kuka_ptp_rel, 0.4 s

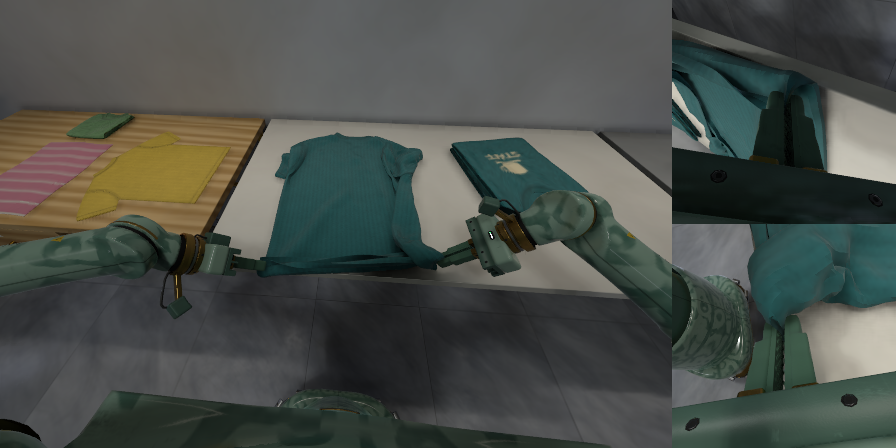R joints 36 57 -32 113 -113 90 -81, 427 -207 55, -1 64 -77, 100 1 0, 4. L joints 60 79 -77 138 79 -42 57, 379 191 59, 31 -59 -75, 31 80 -51, 3. Torso joints 278. Base. Camera 166 7 486, 62 5 -78, 8 -100 0

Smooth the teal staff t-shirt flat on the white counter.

R: PTP_REL {A1 -5.46, A2 1.49, A3 7.47, A4 -2.20, A5 12.31, A6 -2.27, A7 -6.59}
R: GRIP(1.4)
L: PTP_REL {A1 3.93, A2 1.39, A3 2.75, A4 0.16, A5 9.30, A6 -3.81, A7 -2.28}
L: GRIP(0.0)
